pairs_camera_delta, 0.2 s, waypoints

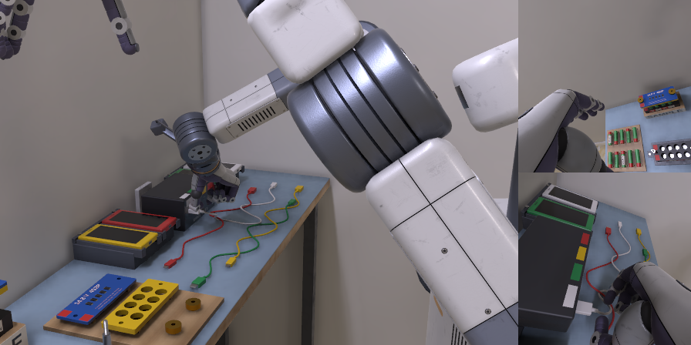R -112 74 1308, -22 87 44, 56 -26 79, 7, tips 18 31 107, 18 63 108, 6 43 74, -10 40 66, -21 39 59. L -188 -129 628, 0 95 32, 100 -1 4, 96, tips 15 12 123, 21 -106 124, 4 -106 125, -13 -107 122, -28 -104 102. Base. Camera 1337, 0 -95 -32

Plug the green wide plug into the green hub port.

R: position x=+5 y=-3 z=-24 rotation rx=+0.0 ry=-8.2 rz=-3.3 grip=-1 thumb thumb_x=+0 thumb_y=+0 thumb_z=+0 index index_x=+0 index_y=+0 index_z=-1 middle middle_x=+0 middle_y=+0 middle_z=+0 ring ring_x=+0 ring_y=+0 ring_z=+0 little little_x=+1 little_y=+0 little_z=-1 | L: position x=+1 y=+0 z=+0 rotation rx=-0.1 ry=+0.0 rz=+0.1 | base forward=+0 left=+0 turn_left=+0.0
